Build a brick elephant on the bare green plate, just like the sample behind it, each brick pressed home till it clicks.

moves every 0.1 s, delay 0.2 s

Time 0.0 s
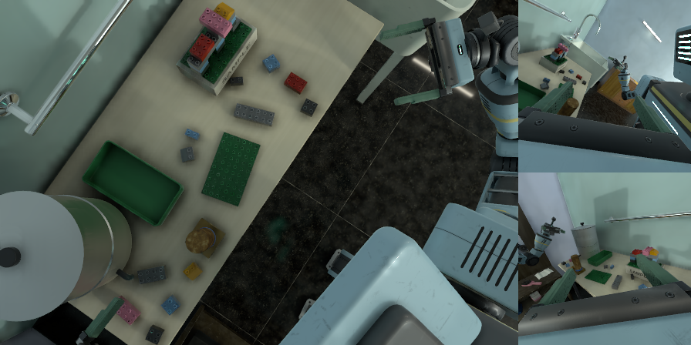C585 R555684313403508478478493597110e637728273 L450676205560507580574457448110e460723123

hold
R498503500500501499500 L499504499499500501500
R496507500500502498500 L498509496498500503500
R493512500501504495500 L497517493497500506500
R490518501501507493460 L496525491496499508460
R486524501500509491460 L494534487494499510460
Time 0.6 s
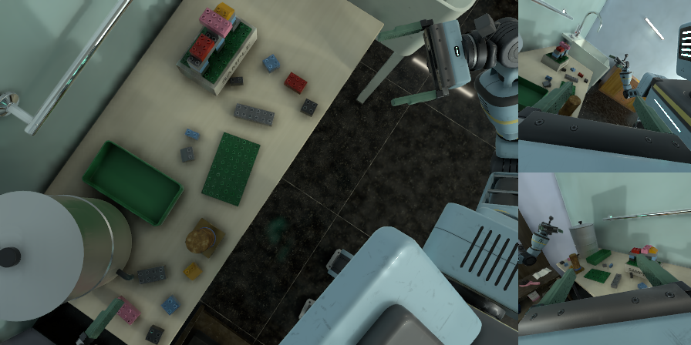C585 R554687313402511481481493598110e637728272 L449680203559512580576459449110e461723121

R483529501500511489460 L493541484492500513460
R481533501499512488460 L491546482491499515464
R480536501499513487467 L490550481490499516500
R480537501498513486500 L490552480490499517500e509505477
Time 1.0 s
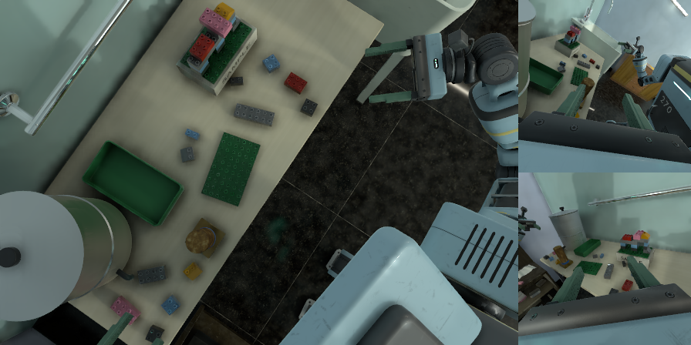C585 R545701314404529499497496600057e641727268 L446699196553534578584470455047e462725112

R481537501498513486500e506491504 L490551479490500517500
R481537501497514486500e502492508 L489551480491499516500
R481537501496514486500e497493513 L489552480491499516500
R484534501497512488500e481513507 L491545483492499514500
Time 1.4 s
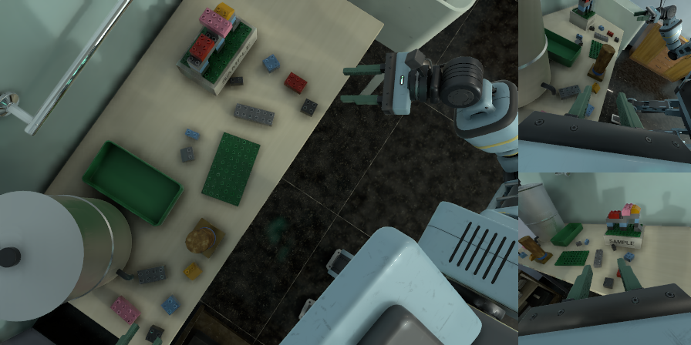C585 R538715314412546513514498599046e644723269 L442719188543553573590484459046e467727102

R487532501497511490500e458543492 L494536488494500510500
R487529501496510491500e443554483 L495529491495500508500
R486530500496510491500e441546481 L495526492496499507500
R486533500496510490500e447535481 L495523492496499506500
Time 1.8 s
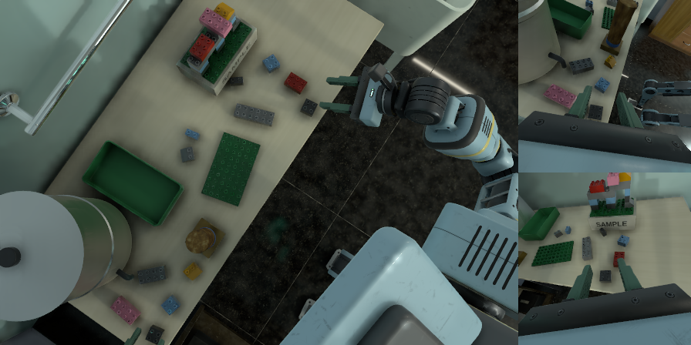C585 R532729314424560524530499595046e629737267 L439736182533567567591495460046e471729095

R489531499496509491500e457525481 L497518494497500504500
R491525499496507494500e468517483 L498512497
R495519500497504496500e478511486 L500507499
R497513500499502497500e485507490 L500503500
